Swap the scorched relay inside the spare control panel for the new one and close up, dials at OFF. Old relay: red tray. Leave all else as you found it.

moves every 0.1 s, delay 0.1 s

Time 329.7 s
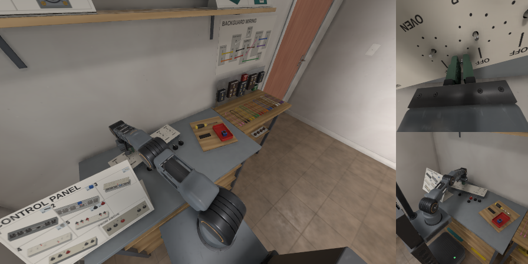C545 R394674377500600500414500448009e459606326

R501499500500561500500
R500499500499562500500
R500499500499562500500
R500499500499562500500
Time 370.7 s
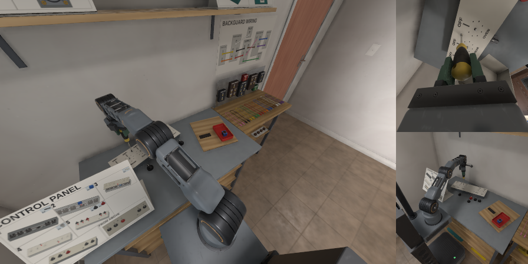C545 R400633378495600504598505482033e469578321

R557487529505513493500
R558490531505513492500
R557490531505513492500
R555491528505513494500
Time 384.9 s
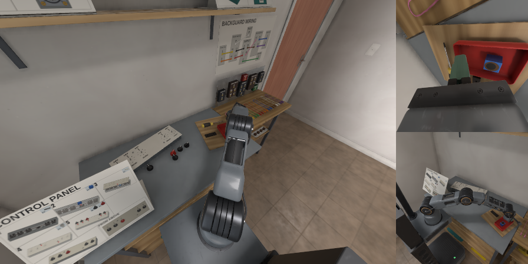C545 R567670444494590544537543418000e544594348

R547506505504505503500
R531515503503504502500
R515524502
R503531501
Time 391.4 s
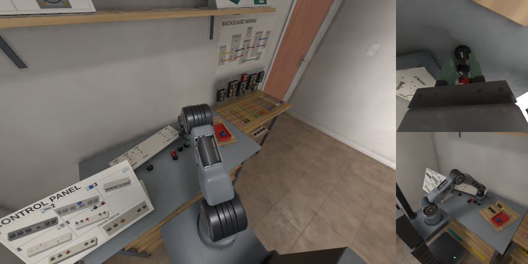C545 R480681402500600500574500432030e499576341

R501520499500502500500
R501516500500501500470
R500509500
R500503500
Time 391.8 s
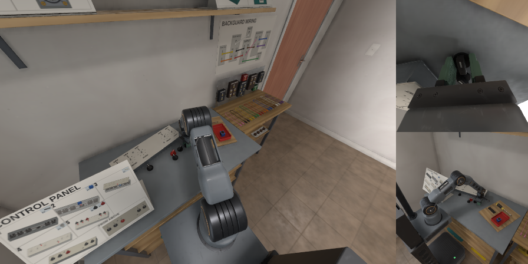C545 R481688401500600499572499431028e499580343

hold
hold
hold
R500498500
R500486500
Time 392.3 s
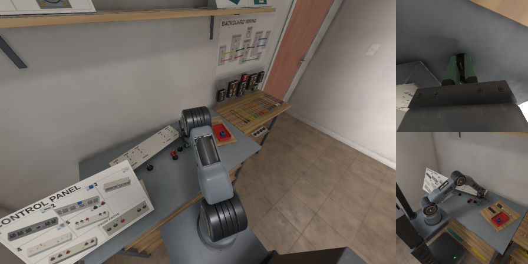C545 R480688401500600500573500431013e499579343

R500472500
R500464500
R499465500500498500500
R494470504500490500500
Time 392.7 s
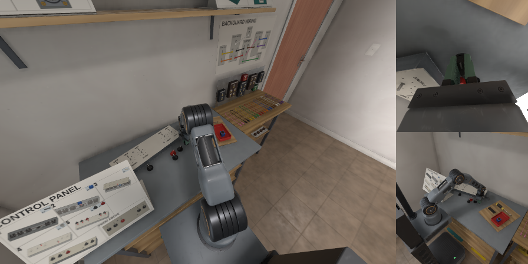C545 R480677401500600500573500431013e500572338

R488477509500480500500
R479486516500466500500
R473493521500455500500
R470496522500450500500
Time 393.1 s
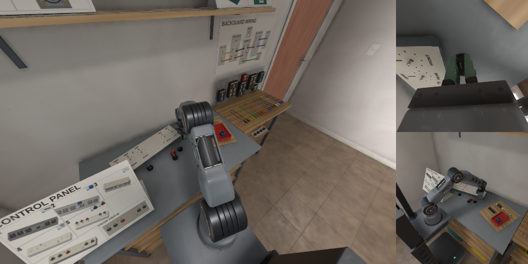C545 R474668406500600500592500462013e497575339

R470496523501450500500
R470496523501449500500
R470497523501449500500
R471499521501451500500
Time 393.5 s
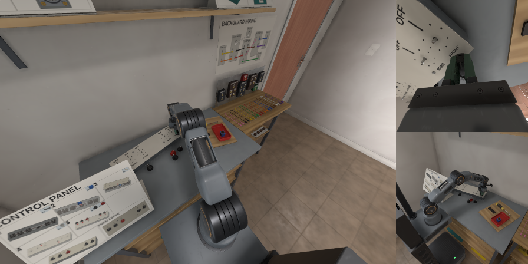C545 R462667416500600500594500533013e491587344

R474500519501457500500
R484501512500473500500
R494503505
hold
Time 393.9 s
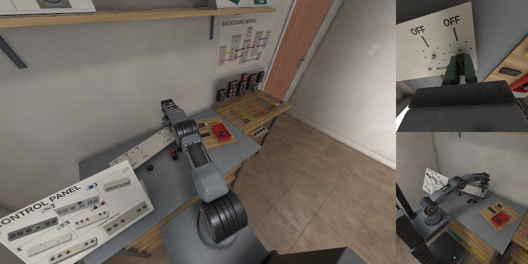C545 R453667422500600499567500574013e488600347

hold
hold
hold
hold
R497502501
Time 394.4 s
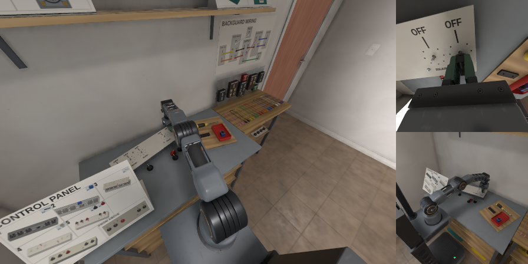C545 R453667422500600500567500574013e488600347

R495505502
R495508501
R498509501
hold
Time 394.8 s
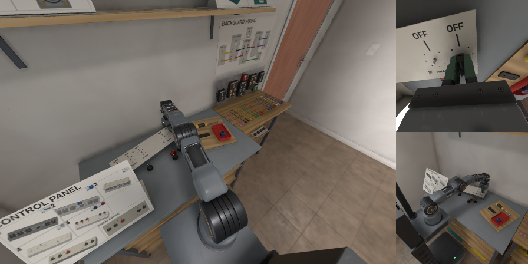C545 R452670422500600499567500574013e487605347

hold
R500500500
hold
R500502500
R500507500
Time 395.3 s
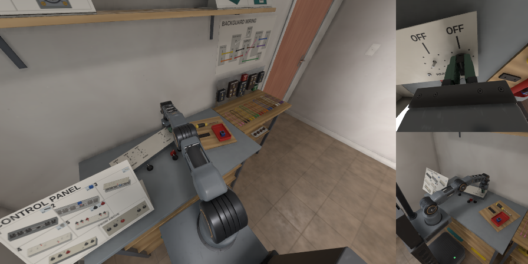C545 R451671423500600500567500574013e487605347

R500512500
R500511500
R500509500
hold
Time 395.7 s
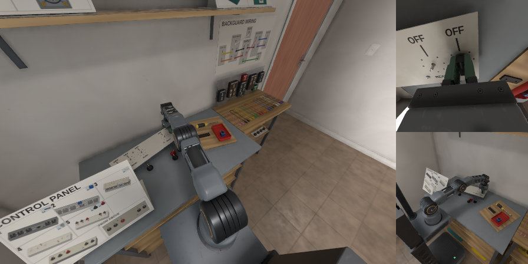C545 R451673423500600500567500574013e486607348

hold
R500505500
R500502500
R500500500
R500498500
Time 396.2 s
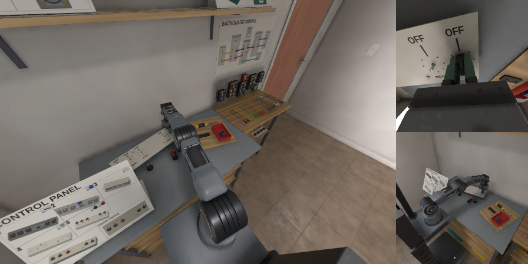C545 R451673423500600500567500574013e487607348

hold
R500498500
hold
hold
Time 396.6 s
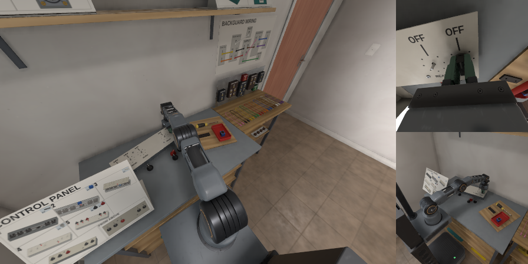C545 R451672423500600500567500574013e487606347

R500495500
R500492500
R500497500
R500507500
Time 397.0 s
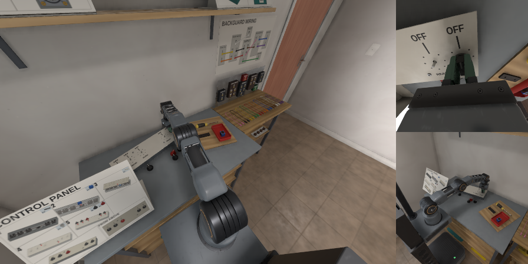C545 R451671423500600500567500574013e487605347

R500511500
R500510500
R500509500
R500511500
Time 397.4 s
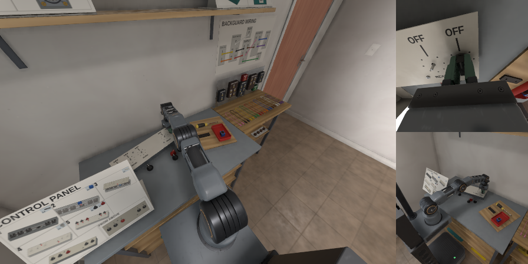C545 R451673423500600500567500574013e486607348

R500512500
hold
hold
R500506500
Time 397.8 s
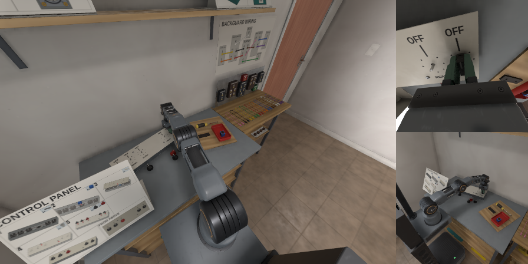C545 R451673423500600500567500574013e486608348

R500502500
R500500500
R500498500
R500497500
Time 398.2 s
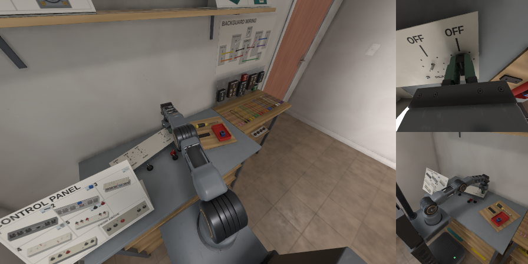C545 R452673422500600500567500574013e487606347

hold
hold
R500498500500500500511
R500497500
R500486500
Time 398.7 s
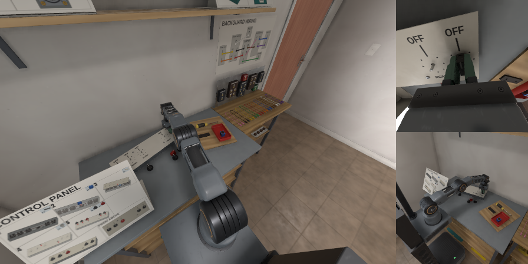C545 R452673422501600500567500574013e487606347

R501475499501501501517
R506471491501510501500
R512483479499520500500
R516494471499528500500
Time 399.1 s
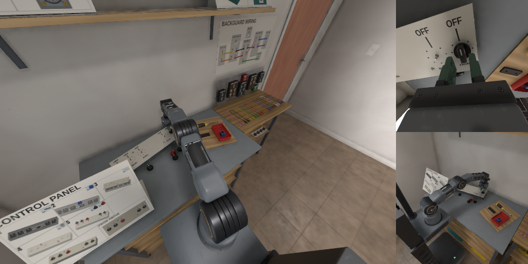C545 R454665417500600500580500560030e488592344

R520496464499535500500
R523500460499539500500
R522507461499541500500
R519517466499541500500
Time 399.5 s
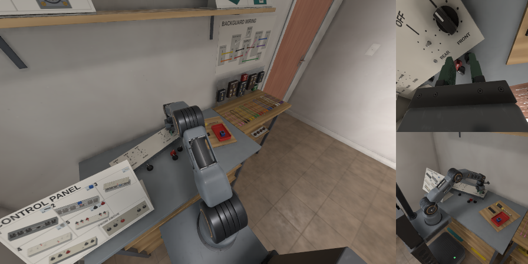C545 R462665404500600501599500516030e493573336

R517527470499541500500
R513533477499536500500
R509533485499527500500
R505525492499516500500
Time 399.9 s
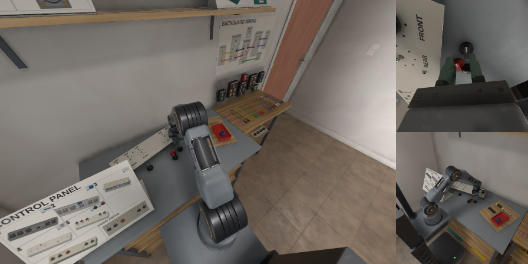C545 R468677394500600500594500466030e494571335

R502514497
R500506499
hold
hold
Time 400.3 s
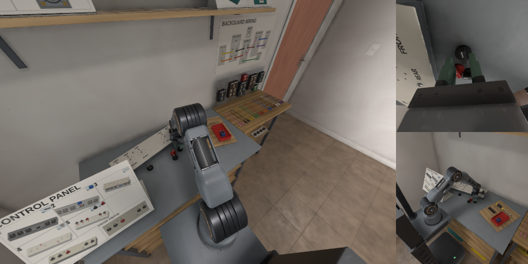C545 R468681393500600500592500461030e494573336

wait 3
R502507500500498500500
R503515499500497500500
R502519499
R501516500500499500470
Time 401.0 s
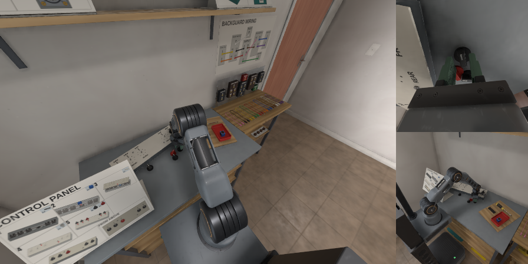C545 R469685392500600500593500463030e493575338

R500509501
hold
R500500500
hold
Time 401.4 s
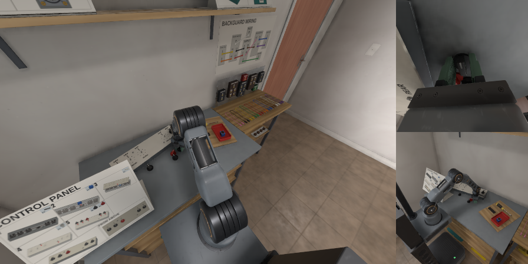C545 R469688393500600500593500464025e493577339

hold
hold
hold
R500497500
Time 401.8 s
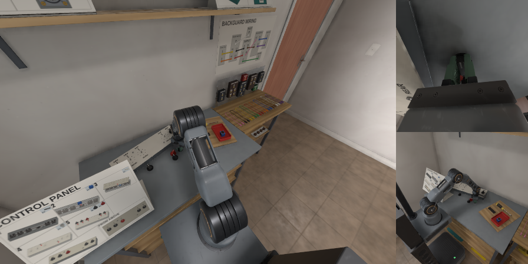C545 R469688392500600500593500464013e493577339

R500485500
R500472500
R500465500
R499466500500499500500
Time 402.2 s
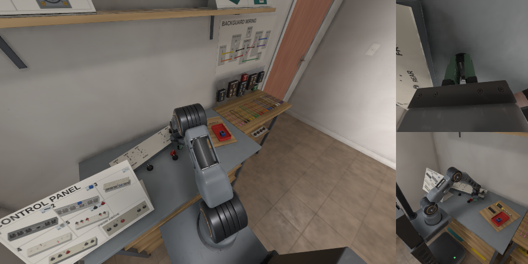C545 R469677393500600500593500464013e494571335

R493471504500491500500
R485477509500480500500
R473485517500467499500
R464492522500456499500
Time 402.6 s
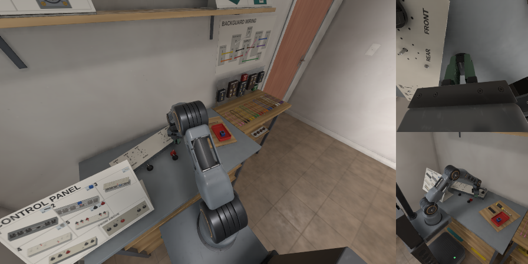C545 R463668396500600500599500490013e493570334

R460495525500451500500
R460495525501450501500
R462497523501452501500
R466499520501458500500
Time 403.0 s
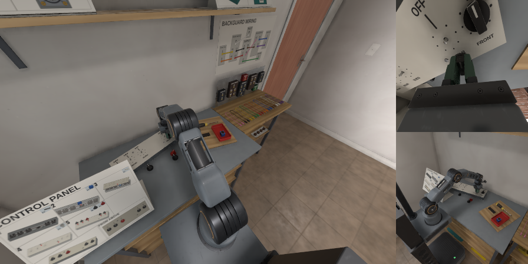C545 R447667407500600500582500557013e485583339

R479502513500474500500
R492502505
R500501501
R501500500501500500500
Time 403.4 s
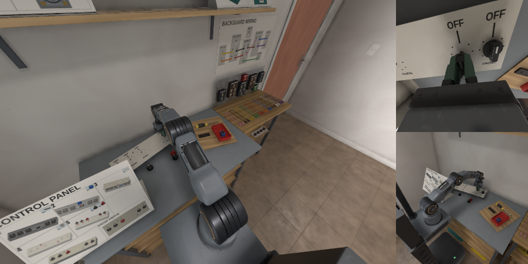C545 R441667410500600499567500574013e482590341

hold
hold
hold
hold
R499503501
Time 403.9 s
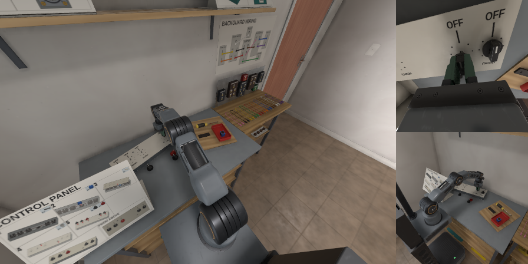C545 R441667410500600500567500574013e482590340

R497505502
R498508502
R499509501
R500507500
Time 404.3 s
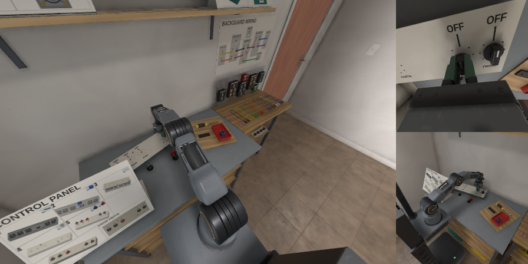C545 R441670410500600500567500574013e482593341

hold
R500500500
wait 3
R500507500
R500514500
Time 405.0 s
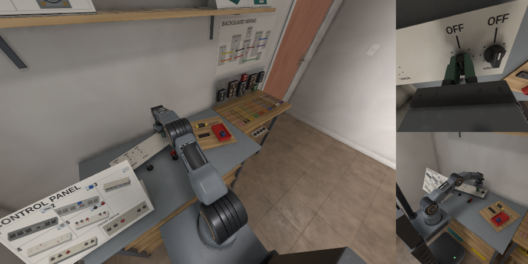C545 R441672411500600500567500574013e481594342

R500515500
R500511500
R500512501
hold
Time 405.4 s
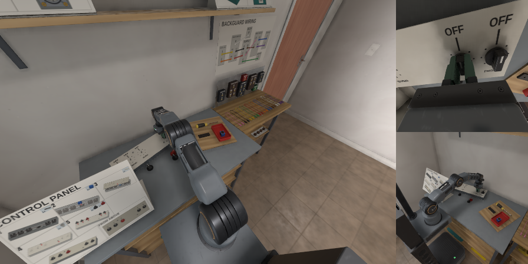C545 R440673411500600500567500574013e481595342

hold
R500507500
R500503500
R500500500
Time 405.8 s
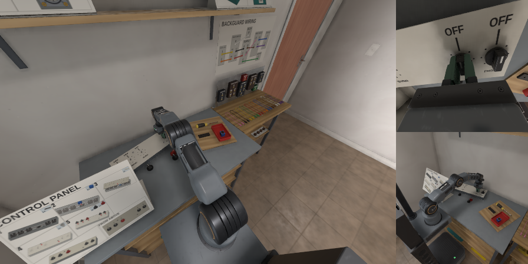C545 R441673411500600500567500574013e481595342

R500498500
hold
hold
R500499500500500500511
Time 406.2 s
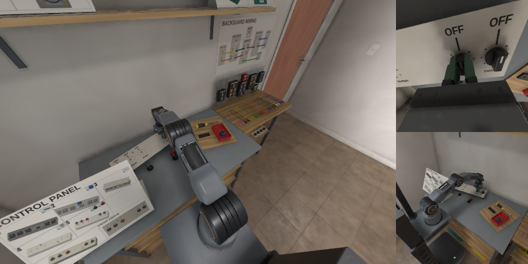C545 R441673410500600500567500574013e481594342

R500497500
R500487500
R501476498500500501513
R509477486
R518485472500500500500
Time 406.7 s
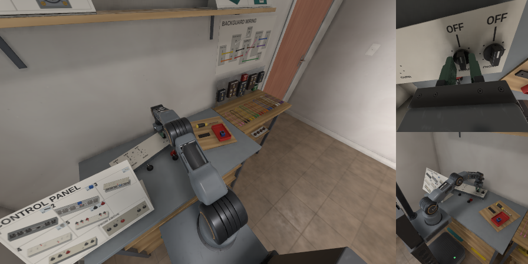C545 R442666408499600500567500574030e483587339

R524492460
R526497455
R527503455
R526508457
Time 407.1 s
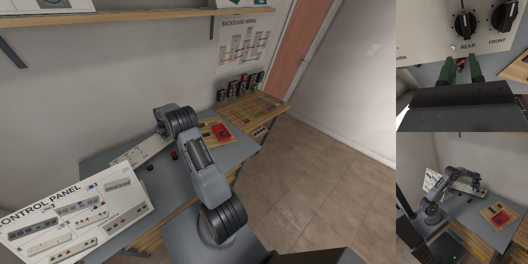C545 R452664391500600501567500574030e489568330

R524519462
R520529467
R515535476
R510533484
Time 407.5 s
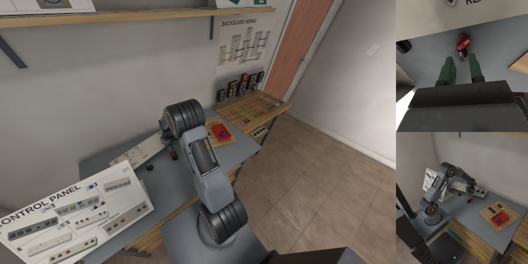C545 R460673378500600500567500574030e491563326

R505522491
R502510497
R500502500
hold
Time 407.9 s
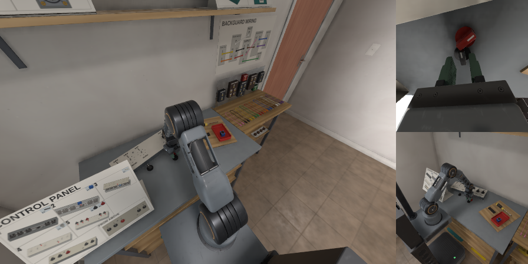C545 R462680375500600500567500574030e490565328

hold
hold
hold
R501508499
R503516497
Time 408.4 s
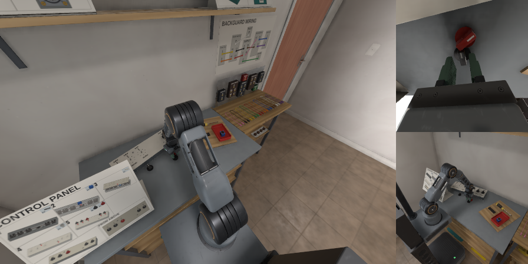C545 R462681375500600500567500574030e490566328

R503520498
R501516500
R500509500
R500503500
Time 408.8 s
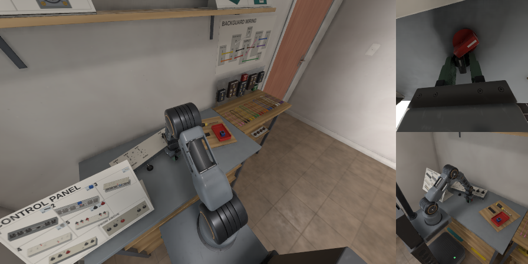C545 R463688374500600500567500574030e488569331

hold
R500501500500500500470
hold
hold
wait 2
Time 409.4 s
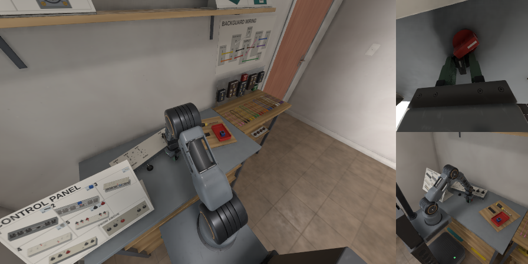C545 R463688374500600500567500574015e488569331

hold
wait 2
R500499499
R500487499
R500472500
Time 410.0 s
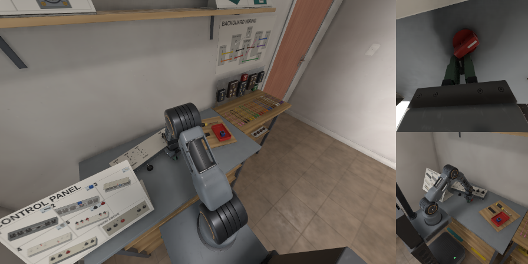C545 R463687374500600500567500574013e489568330

R500464500
R499466499
R492471498
R482477497
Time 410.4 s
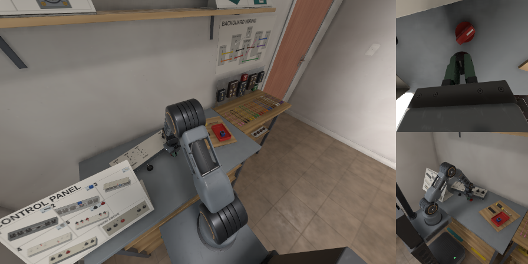C545 R462672374500600500567500574013e492560324

R467486495
R455494492
R449497491
R449497490
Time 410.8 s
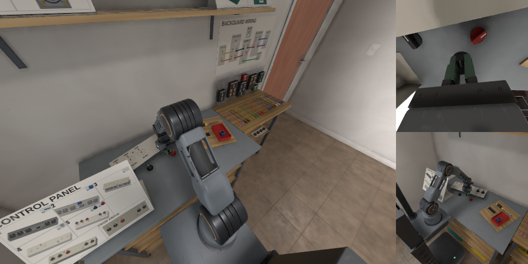C545 R446668371500600500567500574013e485562321

R450497490
R449497491
R449497491
R449497491
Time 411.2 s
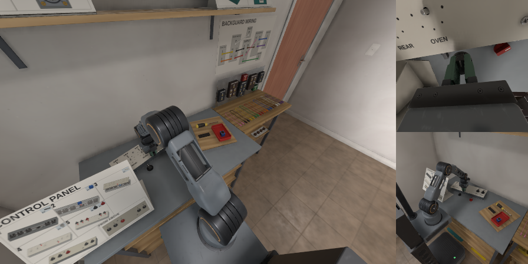C545 R427667368500600500567499574013e475568319

R450498490
R451498491
R453499491
R458500492
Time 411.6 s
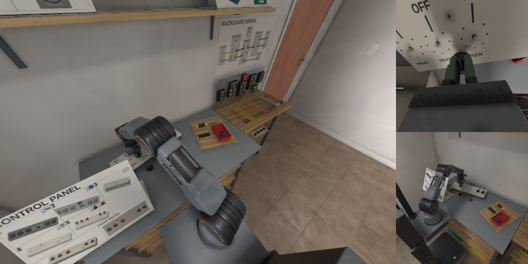C545 R406666364500600500567499574013e465578318

R474502495
R490503499
hold
hold
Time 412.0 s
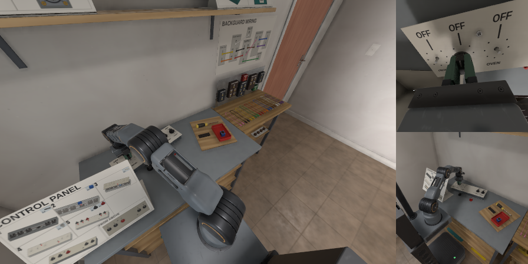C545 R397667362500600501567500574013e461584318

R501500500
hold
hold
hold
R502502499
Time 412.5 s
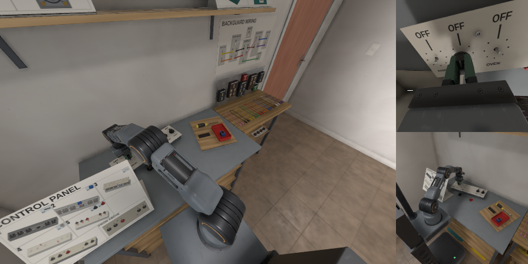C545 R397667362500600501567500574013e461583318

R504505498
R504508499
R502509500
R500506500499500500500
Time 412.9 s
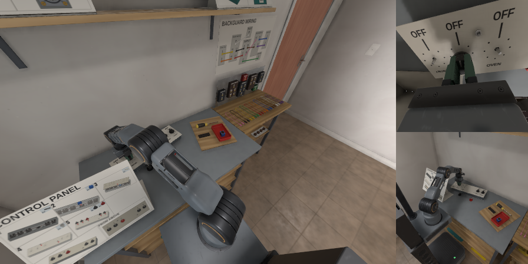C545 R398670362500600500567500574013e461583318

R500503500
hold
hold
R500507500
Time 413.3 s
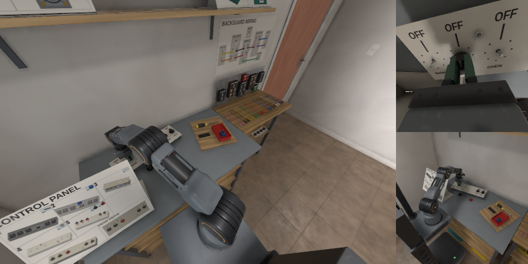C545 R398671362500600500567500574013e461584318

R500514500
R500515500
R500511500
R500511500
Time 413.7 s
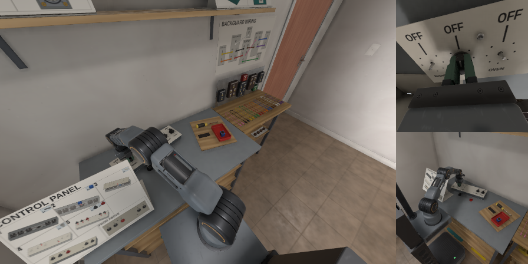C545 R398673362500600500567500574013e460586319

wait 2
R501507500
R501503500
R501500500
R501498500
